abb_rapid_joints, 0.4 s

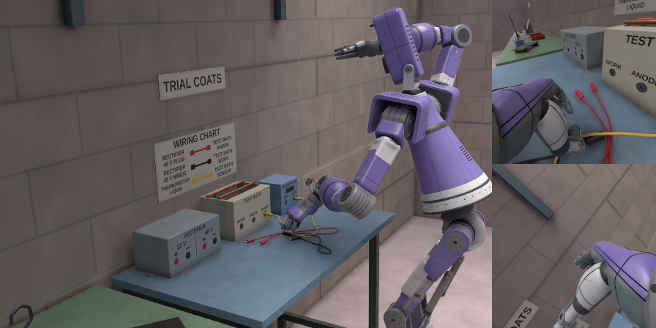R joints 35 142 46 135 -97 56 -1, 389 -89 681, 77 61 -16, 61 -79 -6, 96, tips 15 -12 123, 21 106 124, 4 106 125, -13 107 122. L joints 31 45 -44 117 -10 -96 135, 435 289 39, 46 -3 -89, -18 -98 -6, 13, tips 17 -27 106, 18 -67 107, 6 -43 74, -10 -40 66. Torso joints 466. Base. Camera -595 2047 784, 55 -80 -23, -83 -56 -5
T_ROB_R: MoveAbsJ [35.3,142.0,46.5,134.7,-96.9,56.1,-1.4], vmax, fine, tool0;
T_ROB_R: g_MoveTo 96.0;
T_ROB_R: Set_thumb [14.9,-12.0,123.1];
T_ROB_R: Set_index [21.1,105.6,124.2];
T_ROB_R: Set_middle [3.9,106.3,125.3];
T_ROB_R: Set_ring [-12.5,106.7,121.6];
T_ROB_L: MoveAbsJ [30.8,45.2,-43.7,116.7,-9.5,-95.9,134.7], vmax, fine, tool0;
T_ROB_L: g_MoveTo 12.6;
T_ROB_L: Set_thumb [17.2,-27.4,106.2];
T_ROB_L: Set_index [17.6,-66.7,107.3];
T_ROB_L: Set_middle [6.3,-43.4,74.1];
T_ROB_L: Set_ring [-9.9,-40.1,65.6];
Set_torso [466.4];
Set_base [0.0,0.0,0.0];

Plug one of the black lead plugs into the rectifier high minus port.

T_ROB_R: MoveAbsJ [35.2,142.0,46.4,134.9,-97.0,56.1,-1.2], vmax, fine, tool0;
T_ROB_L: MoveAbsJ [39.1,41.0,-46.3,103.3,-8.6,-96.7,127.5], vmax, fine, tool0;
T_ROB_L: g_MoveTo 12.7;
T_ROB_L: Set_thumb [17.3,-27.3,106.2];
T_ROB_L: Set_index [17.6,-66.5,107.3];
T_ROB_L: Set_middle [5.9,-43.4,74.3];
T_ROB_L: Set_ring [-9.9,-40.1,65.4];
